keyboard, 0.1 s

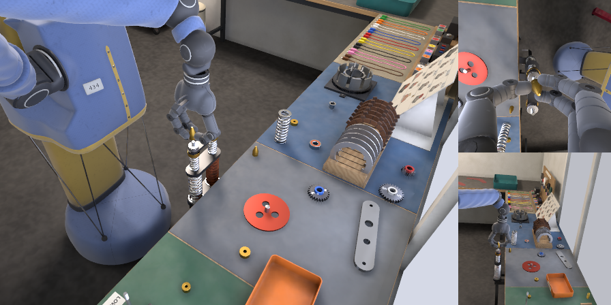R -76 600 708, -7 100 4, -82 -8 57, 6, tips 0 -16 158, 15 14 162, -15 11 159. Base. Camera 782, 2 68 73, 100 -3 0

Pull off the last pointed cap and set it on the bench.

> r6 s3 x6 index 0 -1 -1 middle 0 1 0
